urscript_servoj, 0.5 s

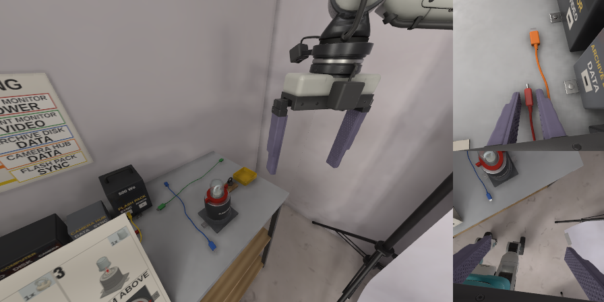R joints 144 43 -114 101 -50 98 -127, 387 -211 1210, 0 0 -100, 0 -100 0, 128. L joints 91 83 -125 84 -109 75 136, 282 665 816, -28 37 -88, 80 60 0, 27. Torso joints 398. Base. Camera 159 -14 1391, 85 -13 -51, -16 -99 0
servoj([2.5126, 0.7467, -1.9833, 1.7683, -0.8749, 1.7165, -2.2126]) # right
rq_move(0) # right
servoj([1.5872, 1.4433, -2.1883, 1.4591, -1.8943, 1.3014, 2.3741]) # left
rq_move(201) # left
set_torso([0.398])
set_base([0.000, 0.000, 0.0000])

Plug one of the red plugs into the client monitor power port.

servoj([2.5133, 0.7475, -1.9832, 1.7697, -0.8747, 1.7166, -2.2120]) # right
servoj([1.6057, 1.4686, -2.1748, 1.4750, -1.9095, 1.3255, 2.3513]) # left
rq_move(255) # left
set_base([0.000, 0.000, -0.0001])
